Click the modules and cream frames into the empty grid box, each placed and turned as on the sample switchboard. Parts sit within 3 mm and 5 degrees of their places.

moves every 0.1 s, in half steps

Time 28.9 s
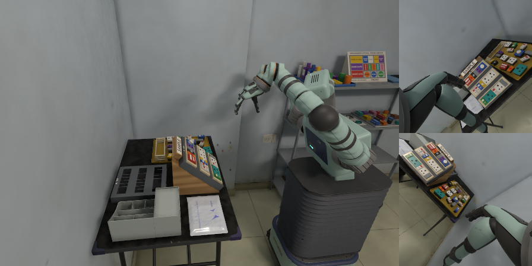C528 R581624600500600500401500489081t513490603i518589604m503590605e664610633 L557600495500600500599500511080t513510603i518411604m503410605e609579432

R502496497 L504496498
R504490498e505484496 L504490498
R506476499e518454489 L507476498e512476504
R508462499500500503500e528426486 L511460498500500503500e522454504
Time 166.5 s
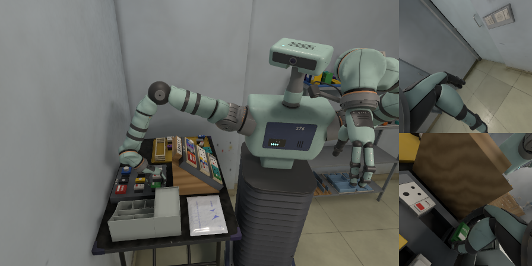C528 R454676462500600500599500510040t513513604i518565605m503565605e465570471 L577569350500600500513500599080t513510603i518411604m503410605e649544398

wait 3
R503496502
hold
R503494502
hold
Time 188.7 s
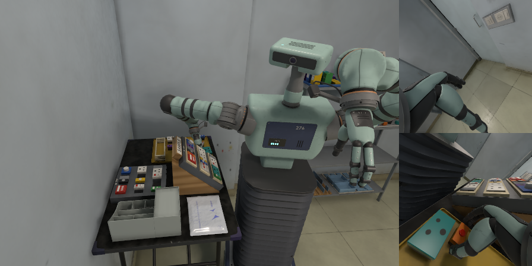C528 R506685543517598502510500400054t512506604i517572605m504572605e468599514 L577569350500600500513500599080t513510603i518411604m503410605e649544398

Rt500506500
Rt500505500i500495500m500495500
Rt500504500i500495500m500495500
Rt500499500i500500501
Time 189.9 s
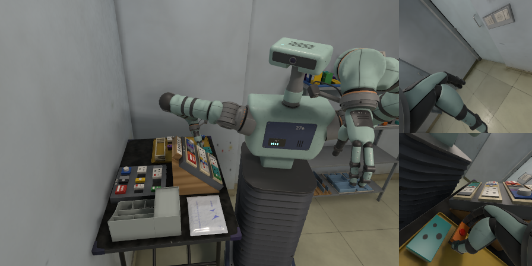C528 R506680542517599502510500400040t512513605i517565605m503566605e468595513 L577569350500600500513500599080t513510603i518411604m503410605e649544398

R480454503499514502500
R456464505498528499500
R431474506498544499500
R408482506499560502500
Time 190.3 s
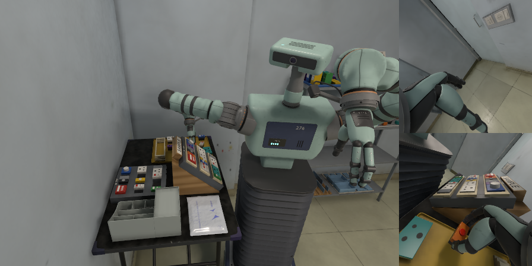C528 R494671543517598497484500401040t512513605i517565605m503566605e467591511 L577569350500600500513500599080t513510603i518411604m503410605e649544398

R390490503499568502500
R383496500499570502500
R380498493500570503500
R379498485500568503500
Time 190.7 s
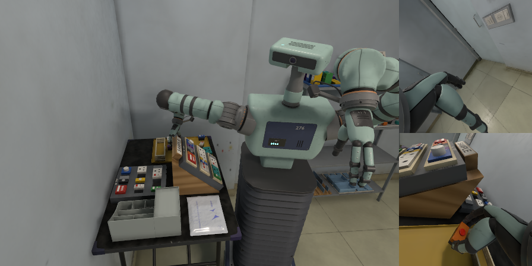C528 R468671541514598489437500422040t512513605i517565605m503566605e466591507 L577569350500600500513500599080t513510603i518411604m503410605e649544398

R381498479499564502500
R383498473499560502500
R383496463500556503500
R387496453502552501500
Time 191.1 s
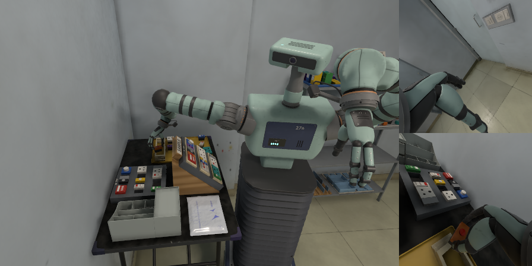C528 R442671534508598484410500456040t512513605i517565605m503566605e463587498 L577569350500600500513500599080t513510603i518411604m503410605e649544398

R397496441502544501500
R404496428500538503500
R413496415500532503500
R425496407502524501500
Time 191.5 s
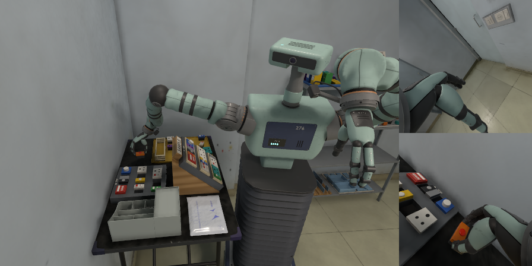C528 R422671516503598483402500481040t512513605i517565605m503566605e463578486 L577569350500600500513500599080t513510603i518411604m503410605e649544398

R441496396502518501500
R454496388499512502500
R469496384499508502500
R480494383
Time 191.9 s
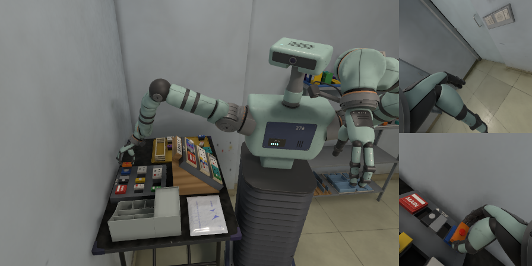C528 R412671491501598483401499490040t512513605i517565605m503566605e465570478 L577569350500600500513500599080t513510603i518411604m503410605e649544398

R493496390500502500500
R500498400
R504502421
R506506445
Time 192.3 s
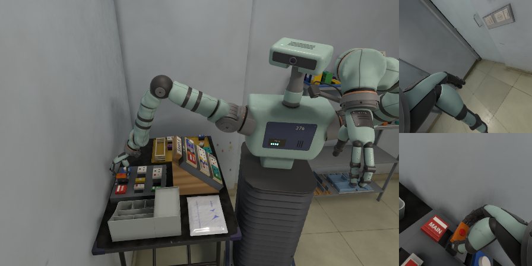C528 R412671473501599483400500490040t512513605i517565605m503566605e468565474 L577569349500600500513500599080t513510603i518411604m503410605e649544398

R505502474
R502498494
hold
hold
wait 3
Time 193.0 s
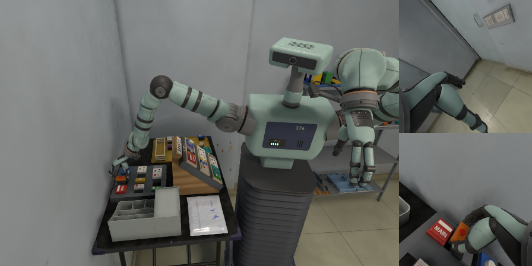C528 R412672469501598483400500490040t512513605i517565605m503566605e468565474 L577569350500600500513500599080t513510603i518411604m503410605e649544398

R503508502
R505518504500498500500
R505518504
R503516502
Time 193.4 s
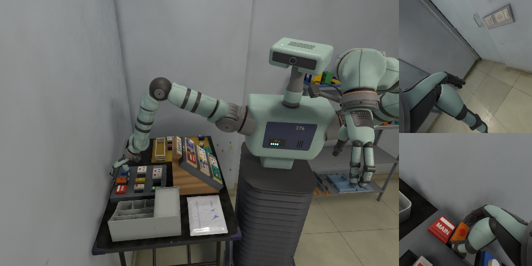C528 R412675469502598483401500489040t512513605i517565605m503566605e466568475 L577569350500600500513500599080t513510603i518411604m503410605e649544398

R502512504
R500506503
R506502499
R507500498
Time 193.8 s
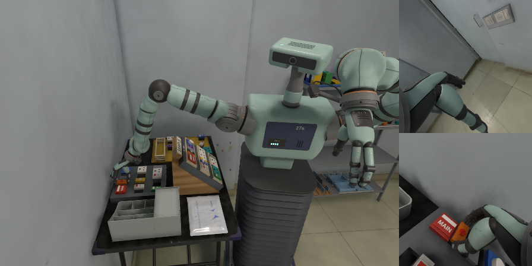C528 R413678469502598483401500489039t512513605i517565605m503566605e465570476 L577569350500600500513500599080t513510603i518411604m503410605e649544398

R500500503
R497500508
R498502506
R502504501
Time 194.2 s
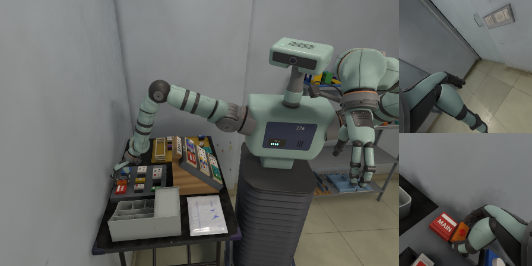C528 R412679469502598483401500489040t512513605i517565605m503565605e465571476 L577569350500600500513500599080t513510603i518411604m503410605e649544398

R503504500
hold
R503502502
hold
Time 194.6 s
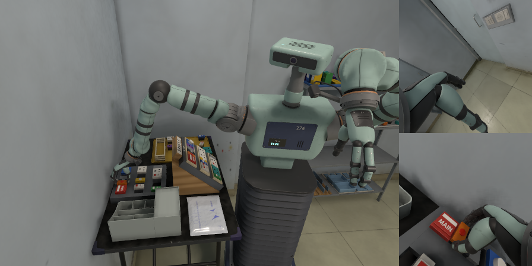C528 R412679469501598483401499489039t512513605i517565605m503565605e465571476 L577569350500600500513500599080t513510603i518411604m503410605e649544398

Rt501527492i500483496m500490497
R503508502t502534488i500478494m500488496
R503516502t502535488i500477494m501487496
R503520502
R502516501t503535488
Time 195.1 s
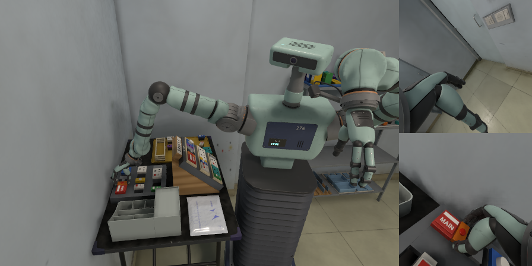C528 R412681469501598483401499489039t512513604i518564605m504565605e464573477 L577569350500600500513500599080t513510603i518411604m503410605e649544398

R502520501
R500524503
R500524503
R502520501
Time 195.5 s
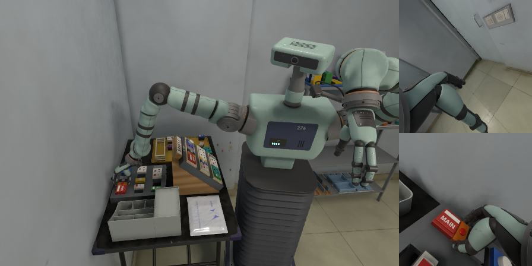C528 R412683469501598483401499489039t512513604i518564605m504565604e464574478 L578569350500600500513500599080t513510603i518411604m503410605e649544398

R502506501
R502498501
R500498503
R500498503
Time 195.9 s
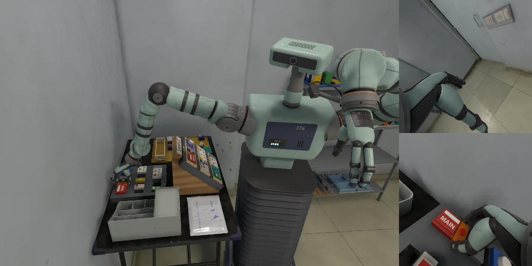C528 R412682469502599483401500489039t512513604i518564605m504565605e464573478 L577569349500600500513500599080t513510603i518411604m503410605e649544398

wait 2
R502498501t503527493i499482496m499491498
R502496501t501510499i500494500m500497500
Rt500499500i500501500m500501500
R502494501t500499500i500501500
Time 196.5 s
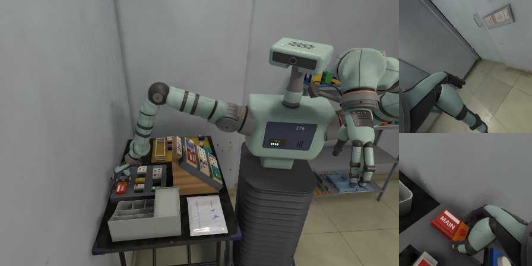C528 R412682469502599483401500489041t512512604i518565606m504566605e464573477 L577569350500600500513500599080t513510603i518411604m503410605e649544398

Rt500499500i500502500m500502500
R502492501t500498500i500502500m500502500
R503484502t500494500i500505500m500506500
R503474502t501492500i500507500m500507500
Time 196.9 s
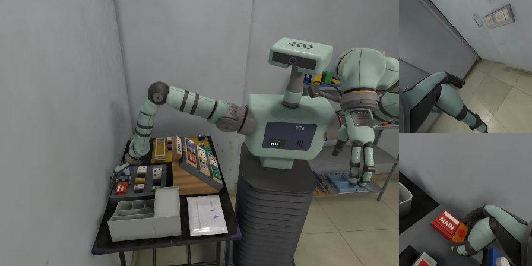C528 R412681469502599483401500489047t512509604i518568606m504569605e464572477 L577569350500600500513500599080t513510603i518411604m503410605e649544398

R502468501t501495500i499505500m500505500
R502466504t501499500m499501500
R506468522t500501500
R508470543500502500500
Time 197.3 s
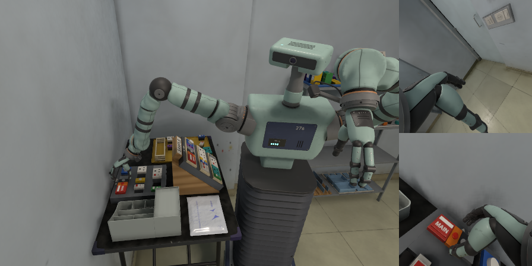C528 R412675470501598483401500489056t513504604i518573606m504573605e467567474 L577569350500600500513500599080t513510603i518411604m503410605e649544398

R511472568500508500500
R519472589500514500500
R527472605500522500500
R533474610500532500500
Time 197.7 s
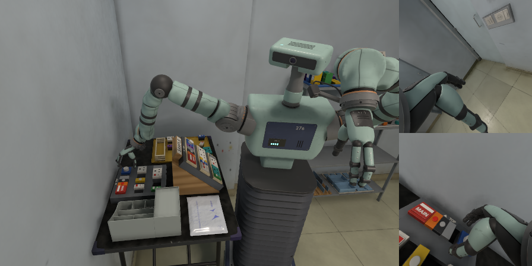C528 R416669489500598483400500500055t513505604i518573606m503573605e468565474 L577569350500600500513500599080t513510603i518411604m503410605e649544398

R542476611500542500500
R547480610500550500500
R554482608500558500500
R561486603500564500500
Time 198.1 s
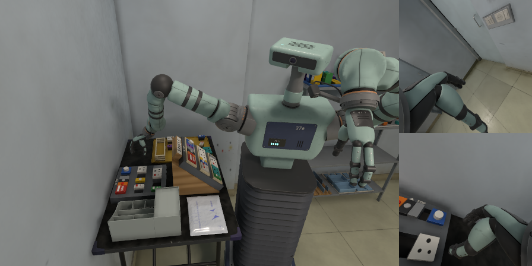C528 R426665513493598483407500536055t513505604i518573606m503573605e468565474 L577569350500600500513500599080t513510603i518411604m503410605e649544398

R569490599501568498500
R577492595501570498500
R581496588501572498500
R587500585501572498500
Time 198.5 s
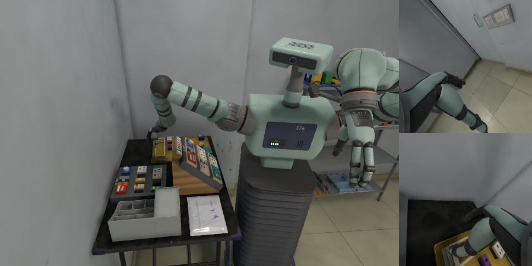C528 R441663534486598489437500578055t513505604i517573606m503573605e467566476 L577569350500600500513500599080t513510603i518411604m503410605e649544398

R593504579501570498500
R598506573501568498500
R601510565500564500500
R603512562500558500500
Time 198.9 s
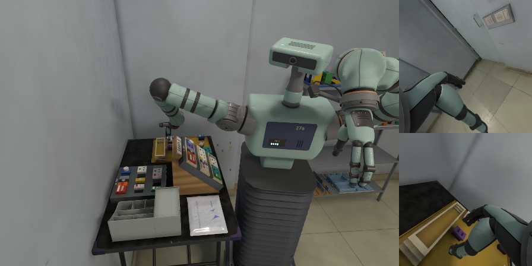C528 R459665549482598496478500598055t513505604i517573606m503573605e465570480 L577569350500600500513500599080t513510603i518411604m503410605e649544398

R607514557501550498500
R609516551501544498500
R610518547500538497500
R609520544500530497500
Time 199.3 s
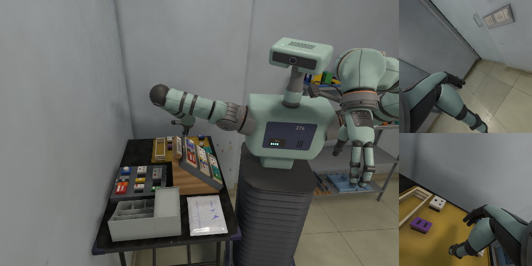C528 R485669562482598503518500598055t513505604i518573606m503573605e463580489 L577569350500600500513500599080t513510603i518411604m503410605e649544398

R604524538500520500500
R596528532500512500500
R576538522501508498500e507568548
R554544515
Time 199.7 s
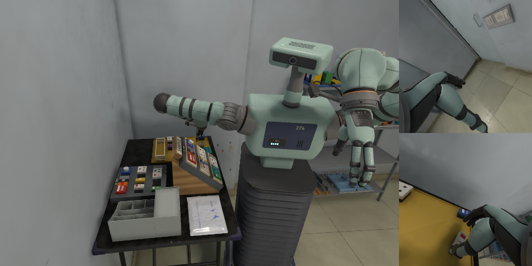C528 R505676569483598505529500596055t513505604i518573606m503573605e464594502 L577569350500600500513500599080t513510603i518411604m503410605e649544398

R528542506
R509532502
R502524501
R502518501
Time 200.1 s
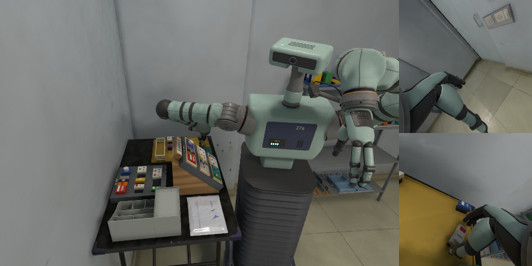C528 R508684570484599505529500596055t513505604i518573606m503573605e465602506 L577569350500600500513500599080t513510603i518411604m503410605e649544398

R502508501
hold
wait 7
Rt500505500i500497500m500495500
hold
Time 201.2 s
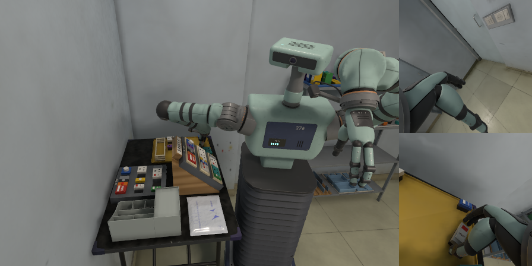C528 R508685570484599505529500596054t513506604i517573606m503572605e465603506 L577569350500600500513500599080t513510603i518411604m503410605e649544398

Rt500505500i500497500m500495500
Rt500505500i500496500m500495500
Rt500505500i500496500m500495500
Ri500496500m500495500
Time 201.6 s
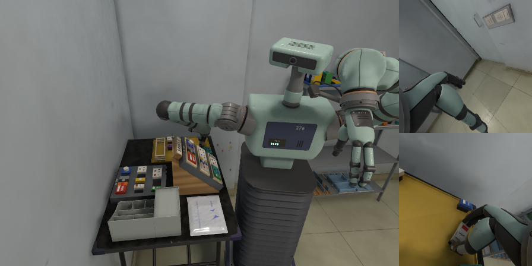C528 R508685570484599505529500596044t513511605i517568606m503566605e465603506 L577569350500600500513500599080t513510603i518411604m503410605e649544398

Rt500499500i500495500m500501500
Ri500495500m500501500
Rt500503500i500498500m500498500
Rt501514499i500494499m500495499
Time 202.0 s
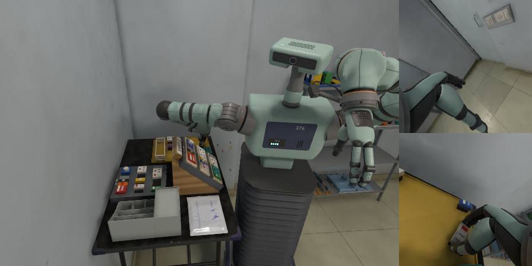C528 R508685570484599505529500596043t513510605i517565606m503566605e465603506 L577569350500600500513500599080t513510603i518411604m503410605e649544398

Rt501522496i500489498m500492498
Rt501524495i500487497m500492498
R502492501t501524495i500485497m501491498
R502480501m501490498
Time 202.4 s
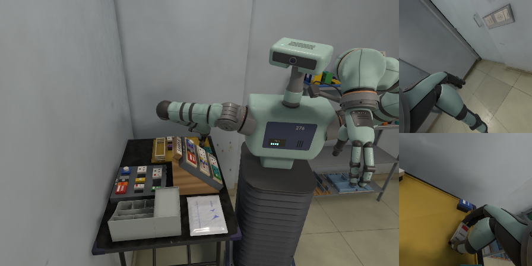C528 R508685570484599505529500596040t513513605i518565605m503565605e465603506 L577569350500600500513500599080t513510603i518411604m503410605e649544398

R503464502
R503452502499500502500t502523495
R492446501499492502500
R474442498500480500500
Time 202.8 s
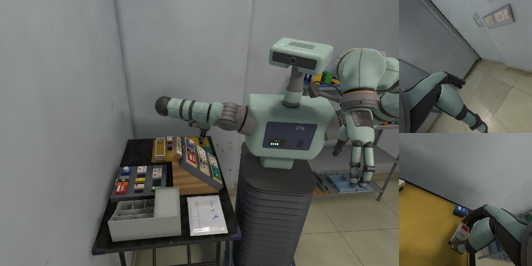C528 R507675570483598505527500596040t513512605i518564606m504565606e464596504 L577569350500600500513500599080t513510603i518411604m503410605e649544398

R453438493500466500500
R430436487500450500500
R414438481500436500500
R403442473499428502500
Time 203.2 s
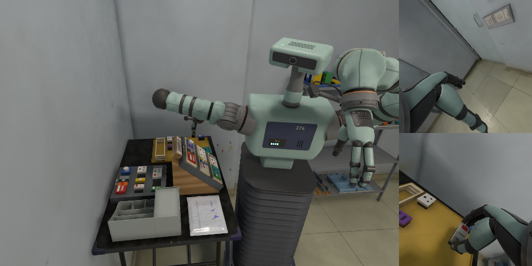C528 R493662566483599499491499600040t513512605i518564606m504565606e463585497 L577569350500600500513500599080t513510603i518411604m503410605e649544398

R399448462499424502500
R397452453499422502500
R403458443499424502500
R406466432499426502500
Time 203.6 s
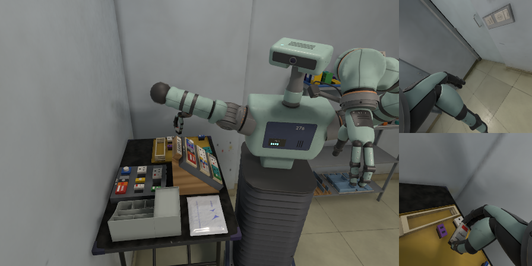C528 R473653557486599491444500583039t513512605i518564606m504565606e464575487 L577569350500600500513500599080t513510603i518411604m503410605e649544398

R411474421499430502500
R419482412499434502500
R426492405499440502500
R434500398499448502500
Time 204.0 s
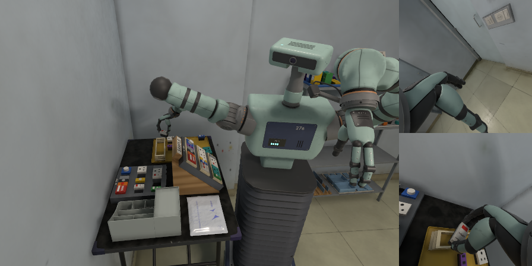C528 R453649536493599485408500540039t513512605i518564606m504565606e466567477 L577569350500600500513500599080t513510603i518411604m503410605e649544398

R442508394497454500500
R448514389497458500500
R457520388499464502500
R464524388499472502500
